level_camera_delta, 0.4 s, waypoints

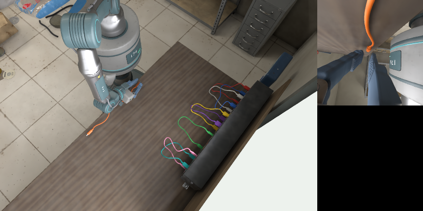R -106 1033 566, 51 49 71, -75 -15 64, 19. Base. Camera 1067, 1 92 38, 100 -1 0

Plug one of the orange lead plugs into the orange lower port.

R500519501500500500500 B500501500
